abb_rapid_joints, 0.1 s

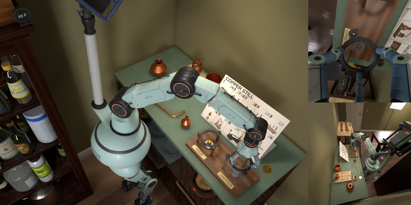R joints 59 42 74 5 62 -49, 318 -519 1026, 1 0 -100, 98 -21 1, 88, tips 0 -51 147, 45 26 146, -46 26 147. Torso joints 318. Base. Camera -386 -792 2157, 38 54 -75, 82 -57 0
MoveAbsJ [58.7,42.3,73.6,4.6,62.0,-48.9], vmax, fine, tool0;
g_MoveTo 88.2;
Set_thumb [0.0,-51.0,146.7];
Set_index [45.3,26.4,146.4];
Set_middle [-46.1,25.8,146.6];
Set_torso [318.4];
Set_base [0.0,0.0,0.0];

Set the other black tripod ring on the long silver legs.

MoveAbsJ [58.7,42.6,73.9,4.6,61.4,-49.0], vmax, fine, tool0;
g_MoveTo 73.5;
Set_thumb [0.0,-25.3,141.7];
Set_index [11.9,7.2,137.5];
Set_middle [-12.6,6.6,137.8];
Set_base [-0.1,0.0,0.0];
